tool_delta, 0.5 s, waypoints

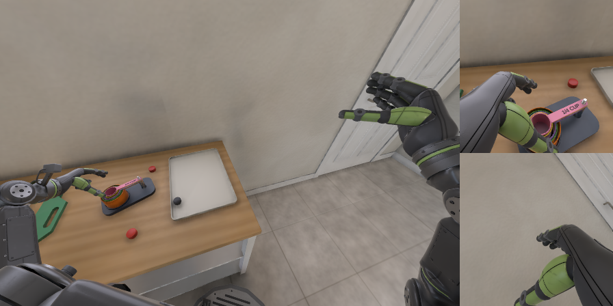R 260 121 300, -65 2 76, 70 -35 62, 96, tips 15 -12 123, 21 106 124, 4 106 125, -13 107 122, -28 104 102. L -493 492 364, 48 83 28, 49 1 -87, 96, tips 15 12 123, 23 -105 125, 6 -103 126, -10 -40 66, -21 -39 59. Base. Camera 620, 0 67 74, 100 0 0

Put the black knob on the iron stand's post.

R500500500500500500500 L527520518500490503482t500485501i500514501m501508500r500500499l500500500 B500500500
